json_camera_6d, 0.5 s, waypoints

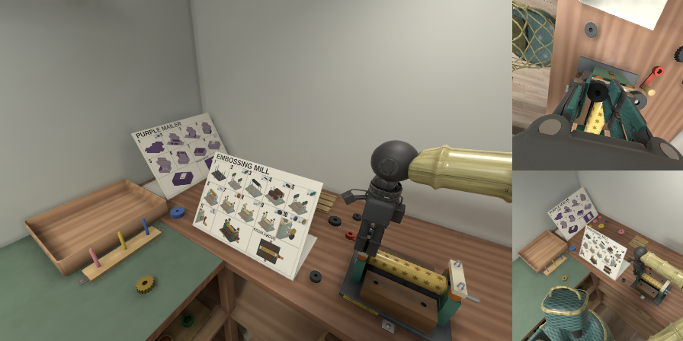R 287 184 571, -1 88 47, 55 -39 74, 31. Base. Camera 597, 0 -88 -47
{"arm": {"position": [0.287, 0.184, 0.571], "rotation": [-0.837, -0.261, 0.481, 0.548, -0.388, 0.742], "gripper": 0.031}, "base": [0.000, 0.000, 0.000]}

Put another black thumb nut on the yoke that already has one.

{"arm": {"position": [0.285, 0.188, 0.569], "rotation": [-0.837, -0.261, 0.481, 0.547, -0.388, 0.742], "gripper": 0.022}, "base": [0.000, 0.000, 0.001]}
